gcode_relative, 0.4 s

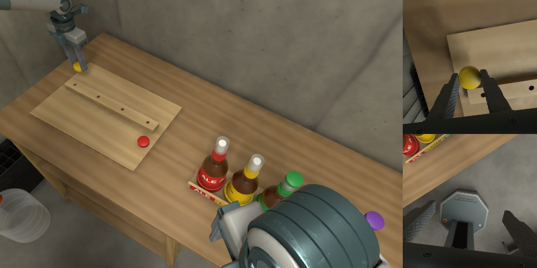R 442 -4 386, 0 0 -100, 0 -100 0, 128. L 263 874 76, 0 0 -100, 63 -78 0, 41. Base. Camera 334 -5 848, 28 48 -83, 92 -37 10

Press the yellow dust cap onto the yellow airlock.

T2 G91 G1 X39.0 Y-67.9 Z32.2 A0.0 B0.0 C0.0 S1.2
